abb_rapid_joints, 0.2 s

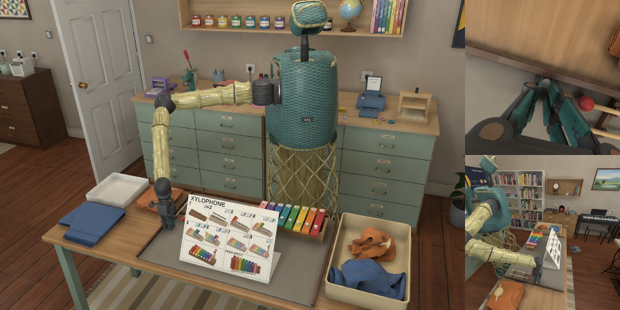R joints 91 87 55 96 84 58 -61, 507 -739 29, -1 0 -100, -95 32 0, 14. Torso joints 784. Base. Camera 2045 -273 1266, -87 -7 -48, -6 100 -5
MoveAbsJ [91.1,87.4,55.4,95.9,84.3,58.2,-60.7], vmax, fine, tool0;
g_MoveTo 13.7;
Set_torso [783.7];
Set_base [0.0,0.0,0.0];

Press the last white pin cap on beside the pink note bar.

MoveAbsJ [91.6,88.0,55.8,96.5,84.2,59.2,-60.8], vmax, fine, tool0;
g_MoveTo 0.0;
